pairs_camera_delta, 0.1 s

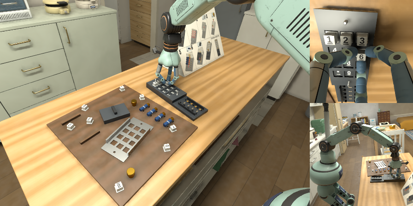R 58 -101 800, -3 77 63, 97 -12 20, 16, tips 0 -16 146, 14 8 146, -14 8 146. Base. Camera 467, 4 -77 -63

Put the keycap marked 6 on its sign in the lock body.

position x=+0 y=+0 z=+0 grip=-15 thumb thumb_x=+0 thumb_y=+2 thumb_z=-1 index index_x=-3 index_y=-3 index_z=-2 middle middle_x=+2 middle_y=-1 middle_z=-2 | base forward=+0 left=+0 turn_left=+0.0
